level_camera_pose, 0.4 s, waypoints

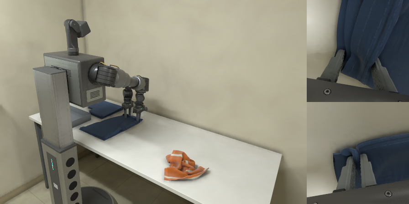R -100 827 1718, -6 100 4, -56 0 -83, 11. L -202 834 1806, 0 100 -5, -56 -4 -83, 48. Base. Camera 850, 1 36 93, 100 -4 0
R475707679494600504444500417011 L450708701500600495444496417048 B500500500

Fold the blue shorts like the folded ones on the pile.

R475707680494600504444500417006 L448709700499600493444494417040
